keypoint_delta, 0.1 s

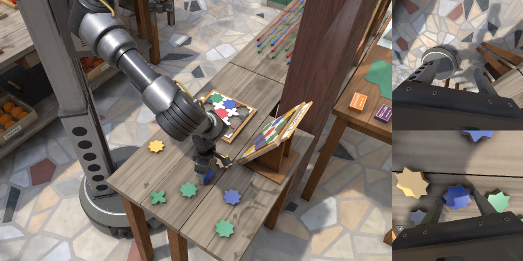R 32 1060 721, 0 100 0, -33 0 -94, 73. L -168 895 1511, 0 100 -1, 99 0 -11, 80. Base. Camera 1879, 0 75 66, 100 0 0

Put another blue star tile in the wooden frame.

R500500500492501476508501523 L500500500 B500500500
